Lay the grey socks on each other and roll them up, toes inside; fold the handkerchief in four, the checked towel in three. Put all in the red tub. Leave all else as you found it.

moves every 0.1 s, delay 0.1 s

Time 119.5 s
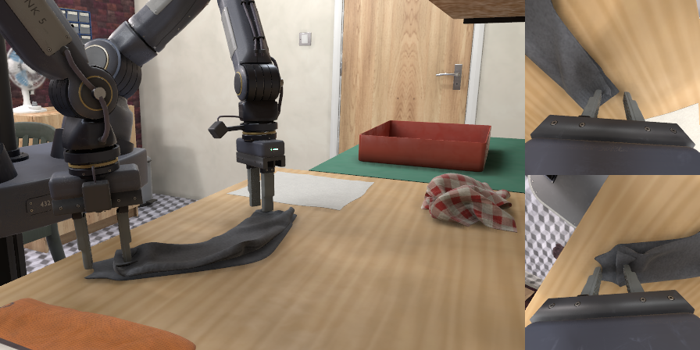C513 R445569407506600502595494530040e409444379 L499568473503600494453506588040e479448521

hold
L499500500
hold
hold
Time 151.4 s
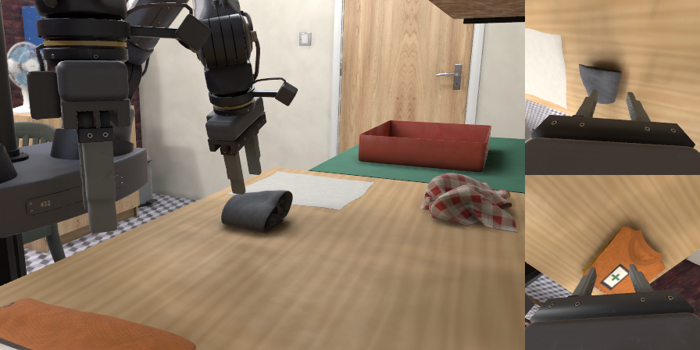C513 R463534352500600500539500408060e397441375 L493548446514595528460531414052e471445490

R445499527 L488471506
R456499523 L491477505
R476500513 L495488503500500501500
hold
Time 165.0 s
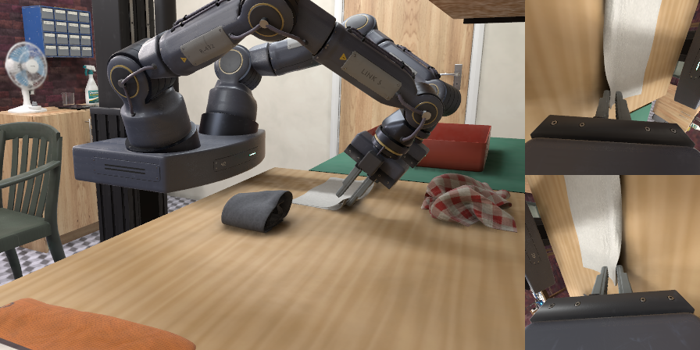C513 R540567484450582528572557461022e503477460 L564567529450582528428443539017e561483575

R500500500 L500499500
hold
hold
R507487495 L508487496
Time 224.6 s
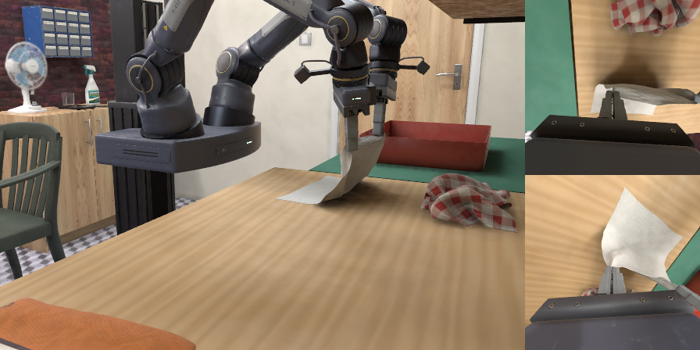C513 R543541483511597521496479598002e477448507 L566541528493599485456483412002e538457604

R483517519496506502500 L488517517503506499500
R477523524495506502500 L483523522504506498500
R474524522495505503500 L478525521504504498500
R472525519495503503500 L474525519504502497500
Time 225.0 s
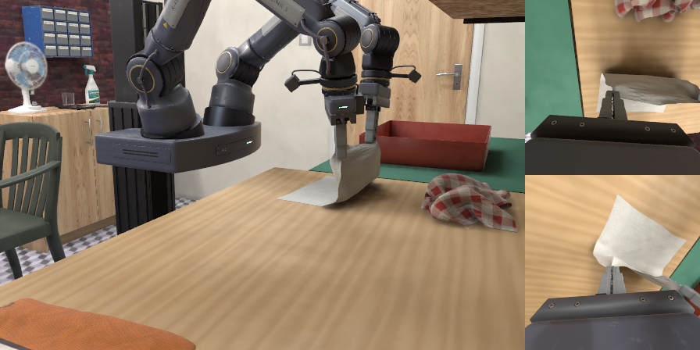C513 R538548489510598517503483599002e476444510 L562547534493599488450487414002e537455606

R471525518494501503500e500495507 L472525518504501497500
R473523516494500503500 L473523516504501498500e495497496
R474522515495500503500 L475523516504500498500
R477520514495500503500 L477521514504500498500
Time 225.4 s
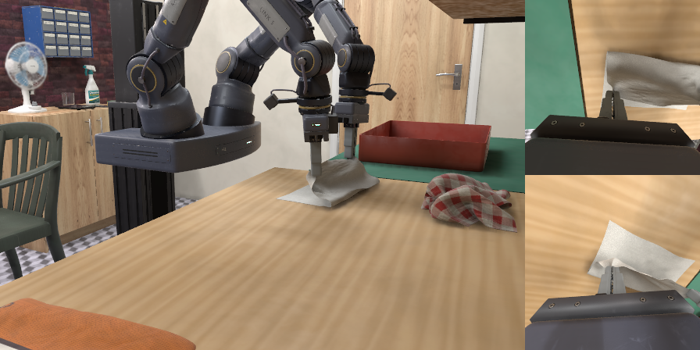C513 R526558497506599509506491599002e475441514 L551558542497600494448493415002e534452605

R479518513496500503500 L480518513503500498500
R480517512495500503500 L480517512503500498500
R482516511496500503500e515503517 L482516511
R488510508497500502500 L488510508502500499500
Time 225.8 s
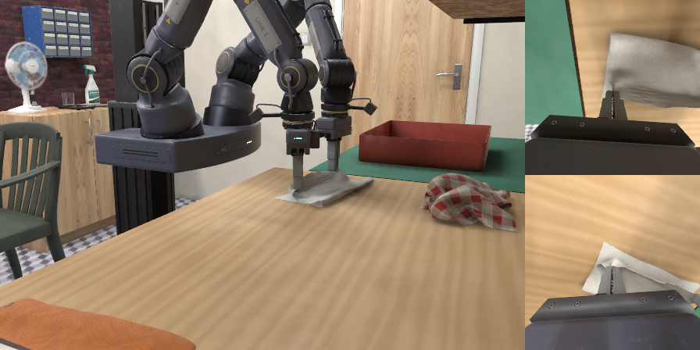C513 R518566502502600502506497600002e478441518 L542566547499600499448499415002e531452602

L495504504
hold
R499499500
hold
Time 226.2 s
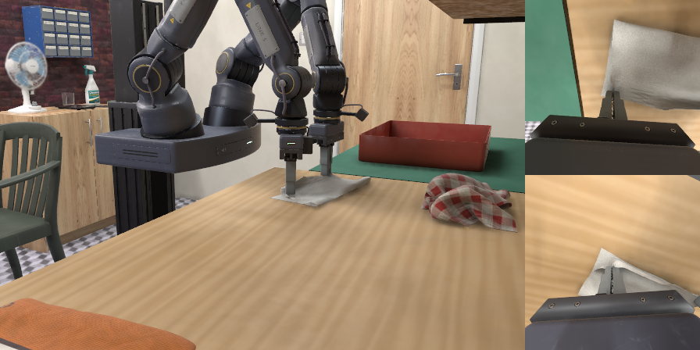C513 R515569504500600500506500600002e481442522 L539569549500600501448501415002e530452600

hold
R499500501500500500524 L500499501500500500524
hold
hold
R500499501
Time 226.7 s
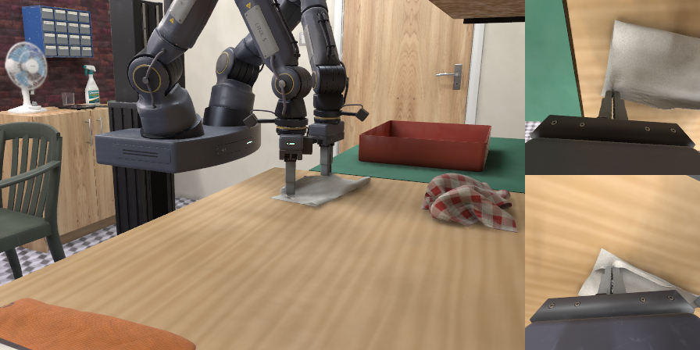C513 R515569504500600500506500600005e481442522 L540569549500600501448501415010e530452600

hold
hold
R499499500500500500505 L499500501499500500505
R497500498 L501500503
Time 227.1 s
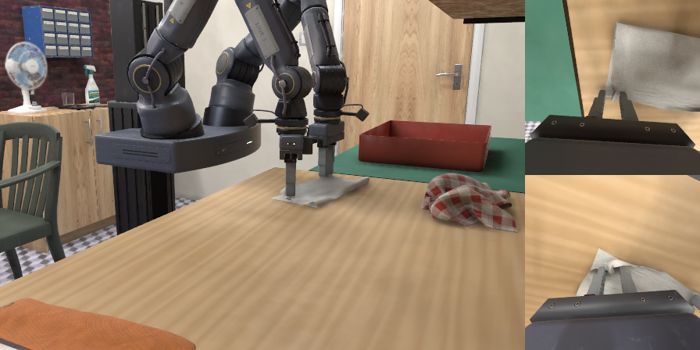C513 R515569504500600500506500600026e481442522 L540569549500600501448501415026e530452600

R494500496500500500505 L503500507500500500505
R491501494 L504500510
R491501493 L505501510
R490500492 L506501511
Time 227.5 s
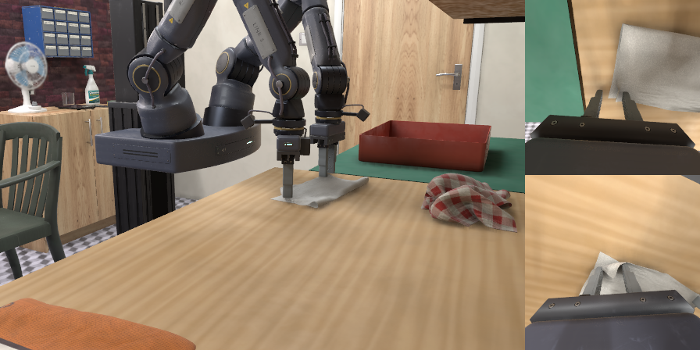C513 R513570502500600500506500600036e480442520 L541569551500600500448500415036e531452601

R490499492 L506500512
R488499491 L507499513
R488500491 L507499513
R491500493 L505499510
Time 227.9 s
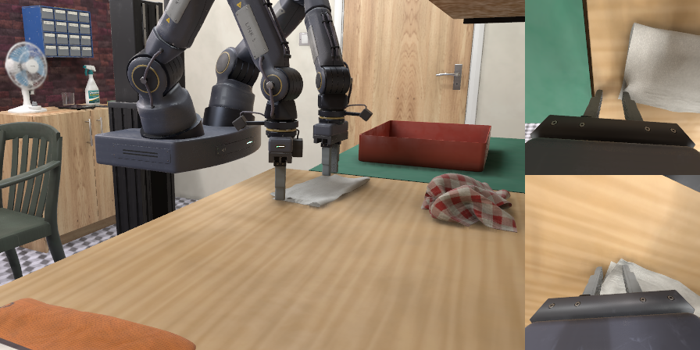C513 R508570499500600500506500600036e478441518 L544570555500600500448500415036e532451604

hold
hold
L499500501
hold
hold
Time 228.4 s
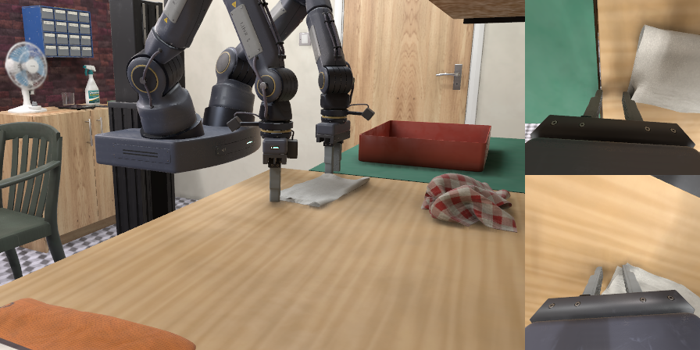C513 R506570497500600500506500600036e477441516 L545570558500600500448500415036e533450606

R498481500500497500500 L499481499
R497464498500493500500 L499464497
R493461495500483499500 L496461489
R490472493500472500500 L494472481500501500507
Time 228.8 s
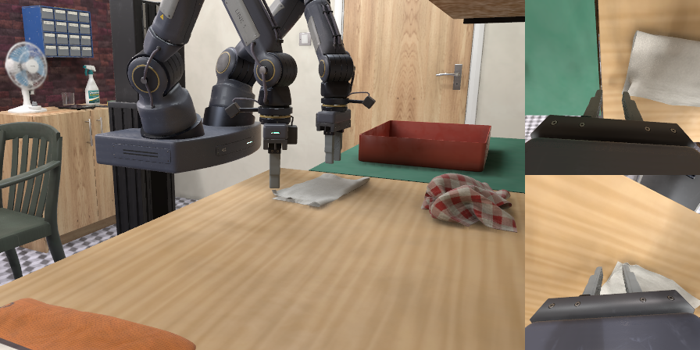C513 R505561496500600500499500600036e471437518 L545560557500600500448500415036e531447609

R489479491500466500500 L493482474500502500500
R489481490500465500500 L493489474500502500515
R488482491500465500500 L492495475
R488482491500464500500 L492498475500501500505
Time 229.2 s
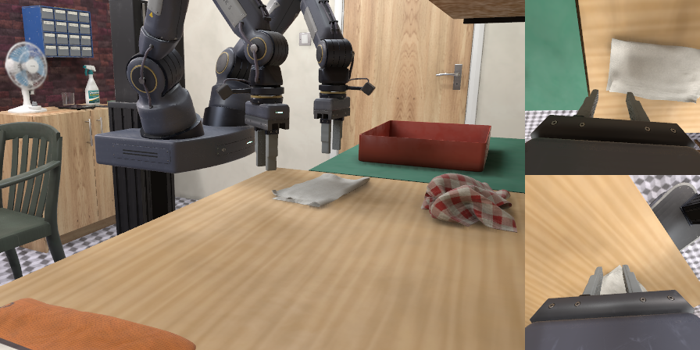C513 R501552492500600500452500588036e459432517 L542554546500600500446500416051e528445606

R488482492500464500500 L492499475500501500500
R488482491500464500500 L492499475500501500500
R488482491500464500500 L493500475500501500500
R488482492500465500500 L493501475499502500500
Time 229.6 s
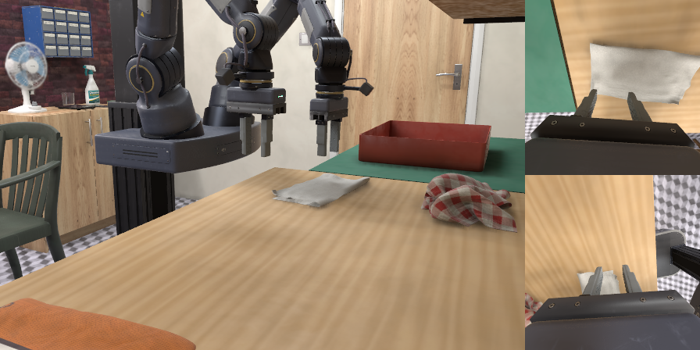C513 R496544488500600500414500552036e449430515 L538553535500600501445501417056e526449599

R488482492500465500500 L493503475e500514483
R488482492500464500500 L492505475499502500500
R489482492500464500500 L493510475
R489483492500466500500 L493513476500501500500
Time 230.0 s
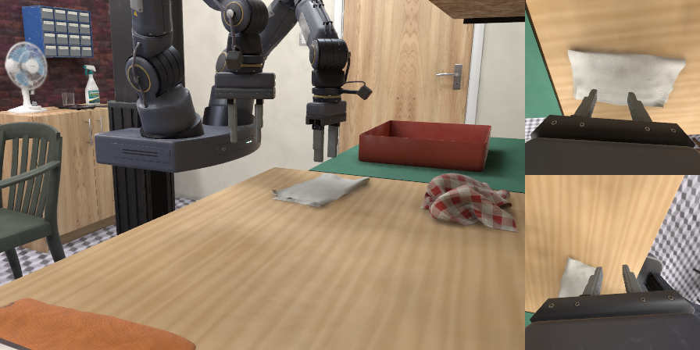C513 R491537484500600500400500503036e440428516 L535555524500600500443500418056e525455591

R493488495500478500500 L495509486
L498503496
hold
R499500502
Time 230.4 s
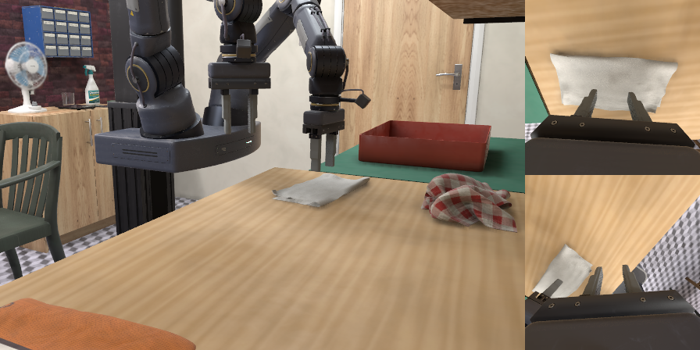C513 R489533482500600500403500477036e436428517 L534559519500600501442500418056e523460585

L499501501
L498513500
L497526499500498499500
R500499501 L498529500
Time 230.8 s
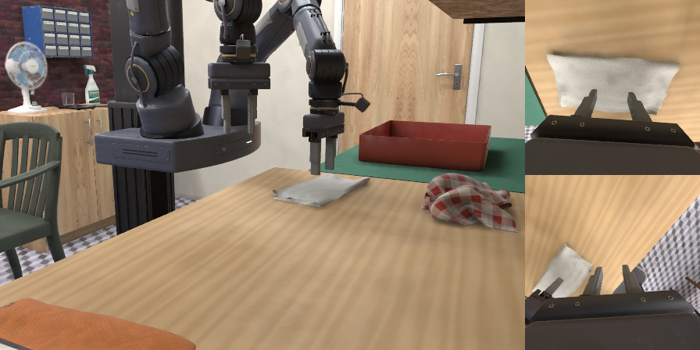C513 R488534482500600500403500478036e436428517 L533562519500600501442500418056e523461585

L499522500
L500514501
L500509501499500500486
L500504502
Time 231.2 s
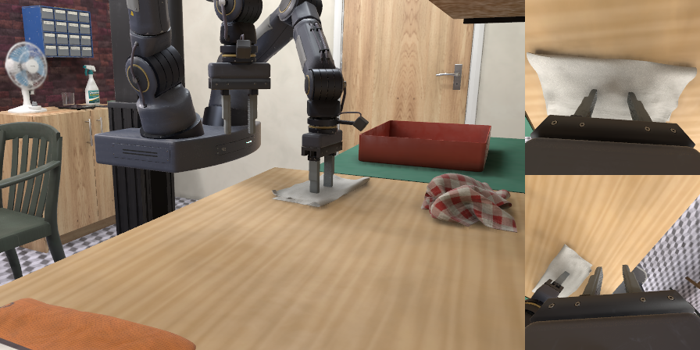C513 R488534482500600500403500478036e436428517 L533571518501600500444501417056e524466581

L500504503500500500490
L501504503501500500490
L500504504501500500490
L500504504500500500490
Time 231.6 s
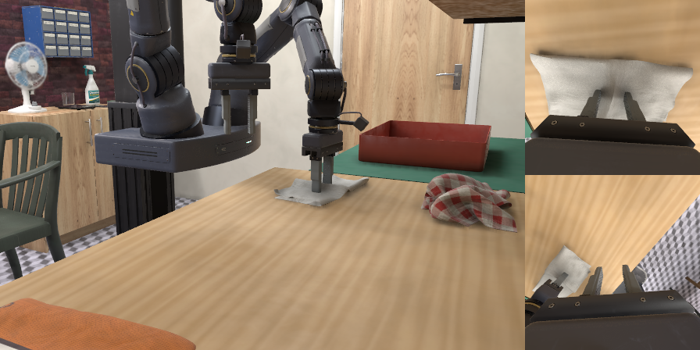C513 R488534482500600500403500478036e436428517 L533571518500600500444500417042e524466581

L501504504500500500490
L501504504501500500490
L500504504501500500490
L500504504500500500490
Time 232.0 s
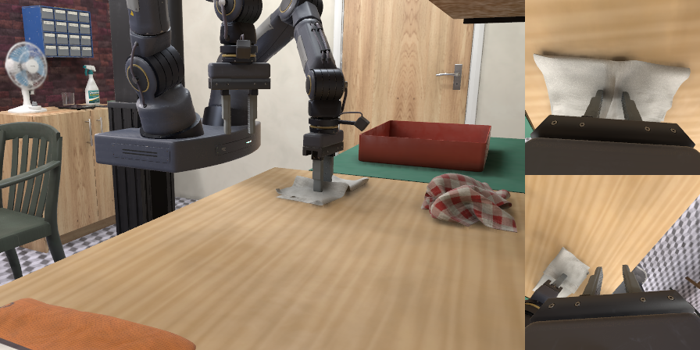C513 R488534482500600500403500478036e436428517 L534571519500600500444500417034e524466582

L500503503500500500490
L499503503501501500490
L499502502501501500490
L499500503500500500490
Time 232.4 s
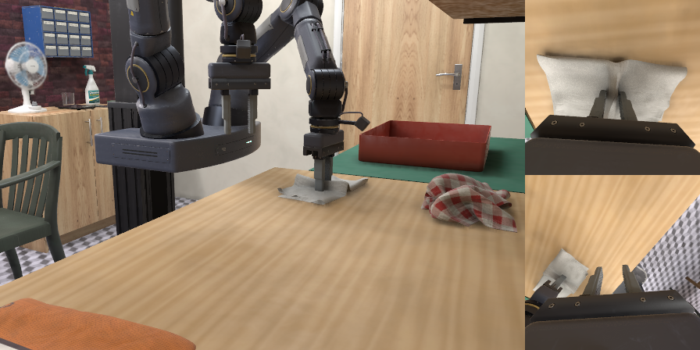C513 R488534482500600500403500478036e436428517 L534571519500600500444500417024e524466582

L499497503500500500490
L500493503500500500493
L500488502500500500493
L499486501500500500493
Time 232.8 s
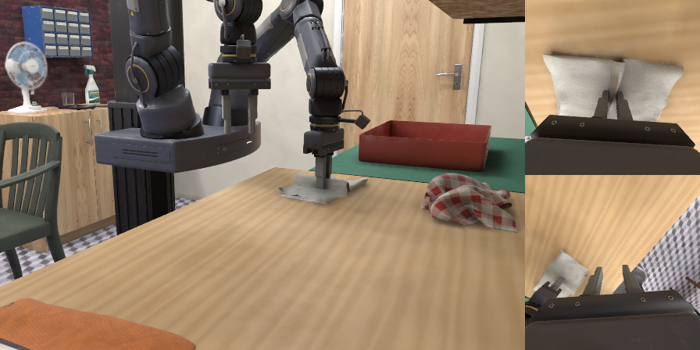C513 R489534482500600500403500478036e436428517 L534569520500600500444500417012e524465583

L499487501500500500495
L499492501500500500495
L500496502500500500495
hold
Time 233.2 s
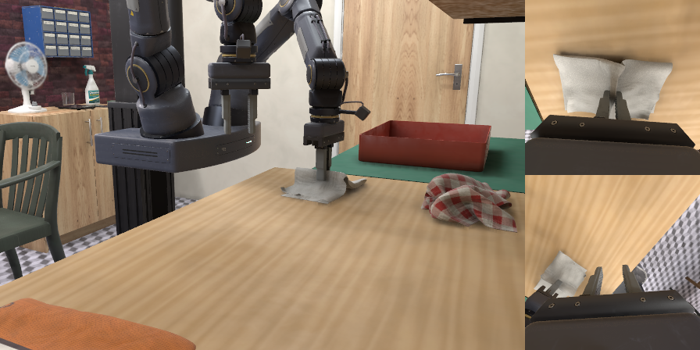C513 R488534482500600500403500478036e436428517 L534565520500600500444500417009e524463584

L500499501
hold
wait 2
L499508501
L500515501500500500510
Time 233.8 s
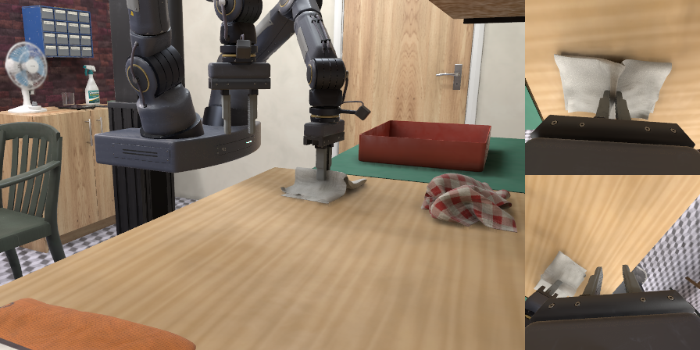C513 R488534482500600500403500478036e436428517 L534565520500600500444500417010e524463584

L501513503500500500504
L502504504499500500519
L502499505
L502499505500500500500
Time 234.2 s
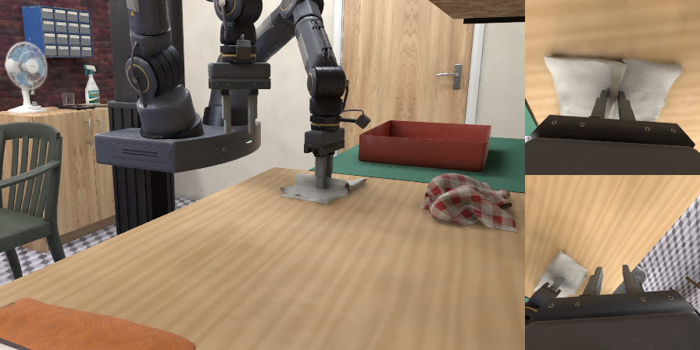C513 R489534482500600500403500478036e436428517 L535570520500600500444500417020e525465583

hold
hold
L500501502
L500503502
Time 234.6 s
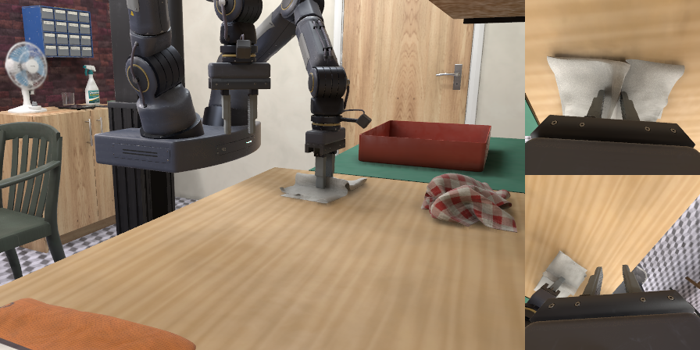C513 R488534482500600500403500478036e436428517 L535570521500600500444500417029e525464584

L500505501
L499505500500500500490
L499504501
L499504500500500500490
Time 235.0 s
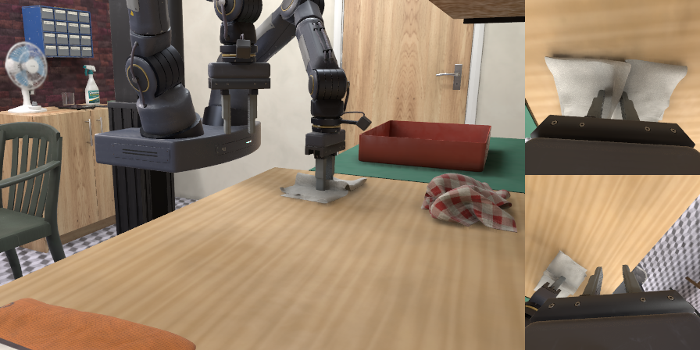C513 R488533482500600500403500478036e436428517 L535571521500600500444500417028e525465583

hold
L498504500
L498504500
hold
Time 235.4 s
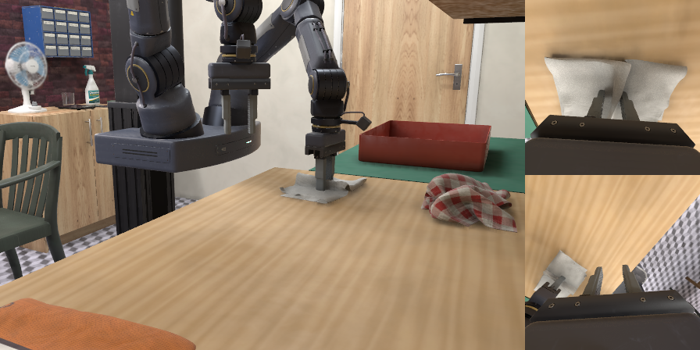C513 R488534482500600500403500478036e436428517 L535571521500600500444500417024e525465583

L499504502500500500491
L499504502500500500491
L499504502500500500494
L499504502500500500495
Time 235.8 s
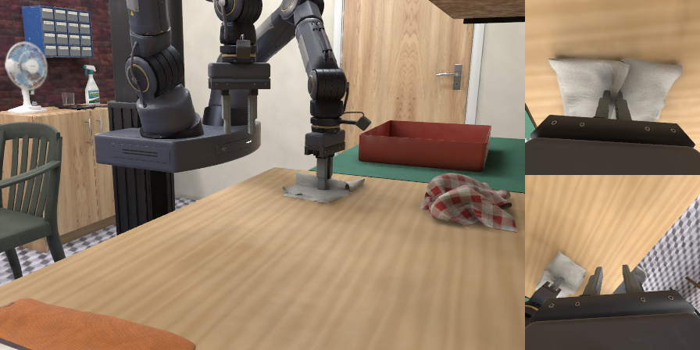C513 R488534482500600500403500478036e436428517 L535571520500600500444500417005e525465583

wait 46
L499503503
L499502502
L499500502
L499497502
L499489502
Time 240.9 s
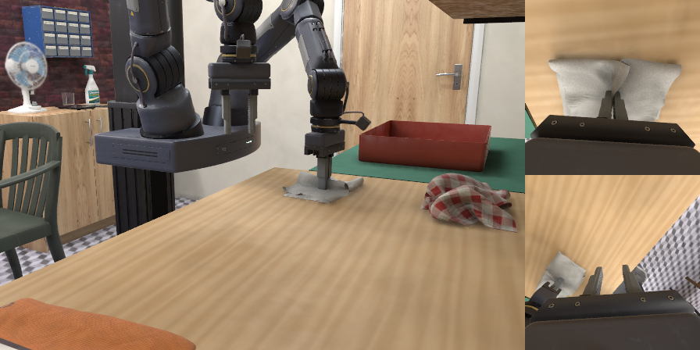C513 R489534482500600500403500478036e436428517 L535571520500600500444500417003e525465583

L499483501
L499487500
hold
hold
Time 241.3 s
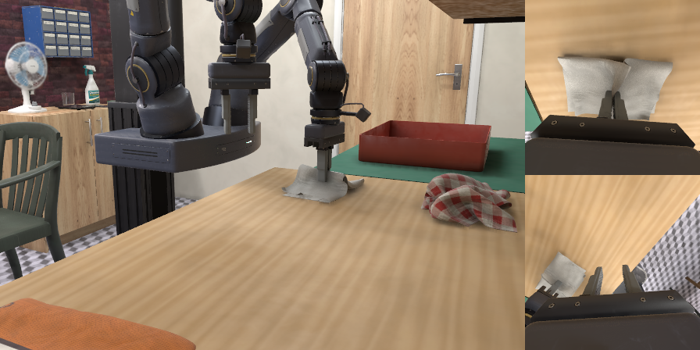C513 R488534482500600500403500478036e436428517 L535566520500600500444500417003e524463584

hold
L500486502
L500473502
L499466501e498486510
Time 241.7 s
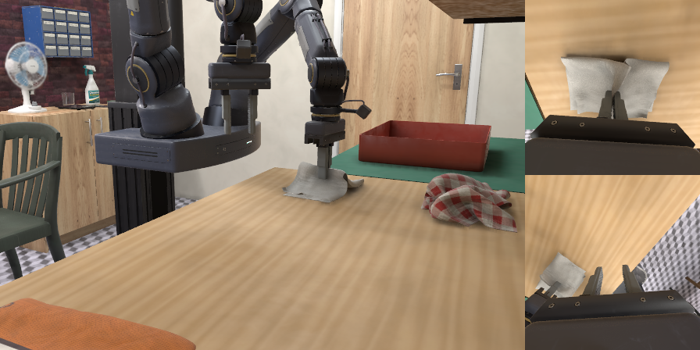C513 R489534482500600500403500478036e436428517 L535563520500600500444500417003e524462585

L499470501e500490509
L500481501
L500492501
hold
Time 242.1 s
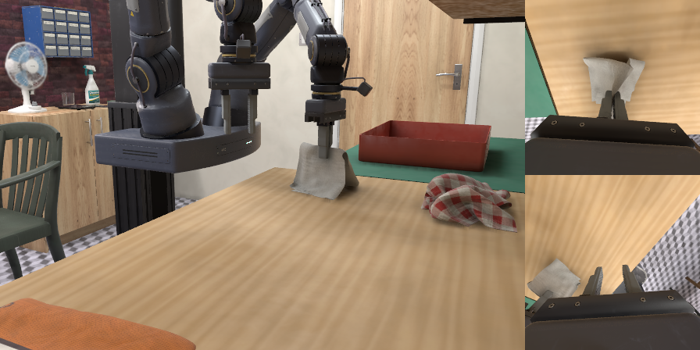C513 R488534482500600500403500478036e436428517 L535553520500600500444500417003e523457589

hold
hold
L499479501
L499459501
L499448501
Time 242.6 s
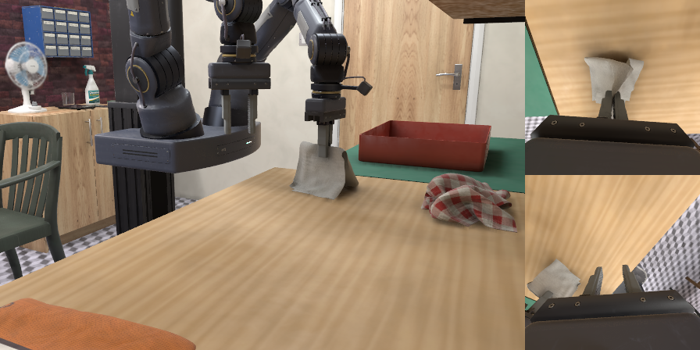C513 R489534482500600500403500478036e436428517 L535550520500600500444500417003e523455589

L500451502
L500450501
L500452501
L499470501
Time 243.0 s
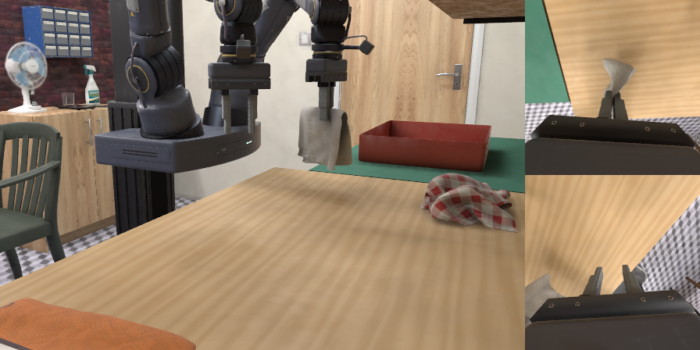C513 R488534482500600500403500478036e436428517 L535529520500600500444500417003e520448595

L499488501
hold
hold
hold
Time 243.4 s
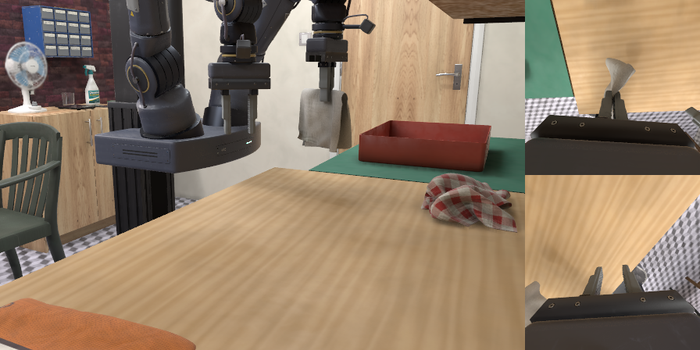C513 R488534482500600500403500478036e436428517 L535521520500600500444500417003e519446596

hold
hold
hold
hold
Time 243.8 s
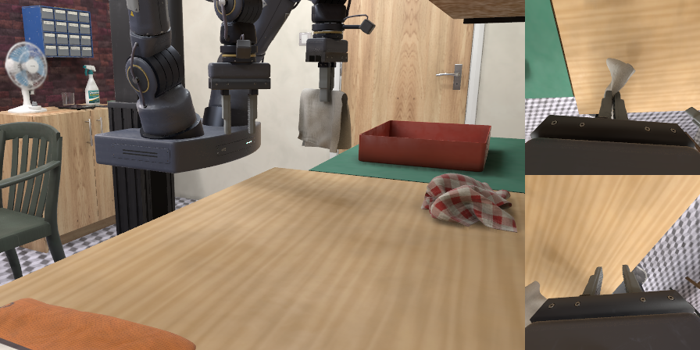C513 R488534482500600500403500478036e436428517 L535521520500600500444500417003e519446596

B502500494
B505501482
B510502467
B515502453
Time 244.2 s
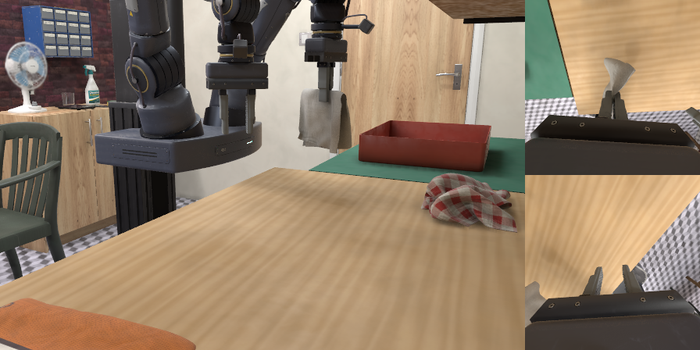C513 R487534481500600500402500480036e435428517 L533521518500600500442500419003e519446594

B519502441
L500500501 B521502432
B522502427
B523502425
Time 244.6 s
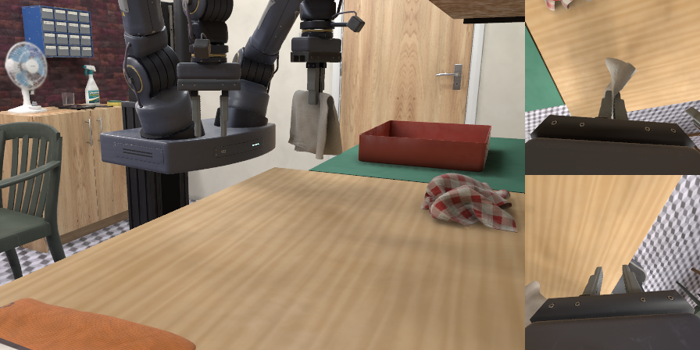C513 R473534473500600500400500496036e428428517 L525522502500600500430500429003e523446579

B523502426
B521502432
B518502440
B515502450
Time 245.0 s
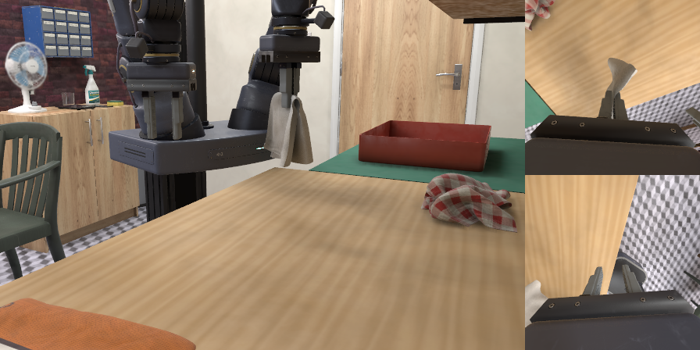C513 R453534466500600500401500517036e418428518 L511522483500600500416500445003e525446559

B511501465
B506501479
hold
hold
